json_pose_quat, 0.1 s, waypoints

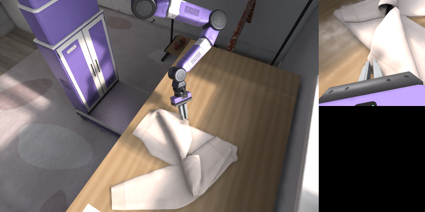R 670 -198 20, 40 -32 -86, -51 -86 8, 11. Camera 842 -808 1016, -28 50 -82, 88 48 0
{"arm": {"position": [0.670, -0.198, 0.020], "rotation": [0.108, 0.933, -0.243, 0.241], "gripper": 0.011}}

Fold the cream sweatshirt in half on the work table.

{"arm": {"position": [0.667, -0.202, 0.018], "rotation": [0.104, 0.934, -0.244, 0.239], "gripper": 0.005}}
